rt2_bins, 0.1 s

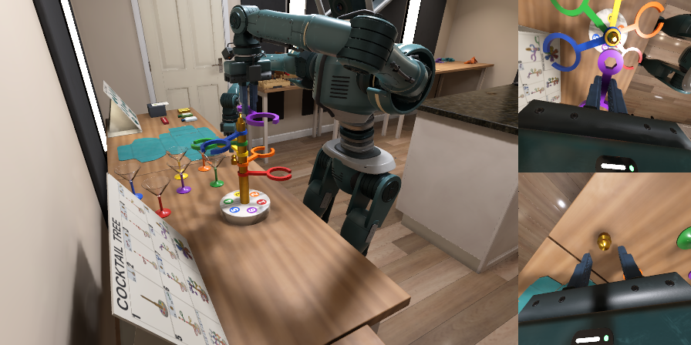R 330 -371 80, 0 0 -100, 50 87 0, 46. L 433 65 367, 0 0 -100, -100 -1 0, 13. Base. Camera 741 766 566, -38 -80 -46, -90 44 -2

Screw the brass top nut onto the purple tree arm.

0 128 128 128 128 128 128 149 128 128 128 128 128 128 255 128 128 128
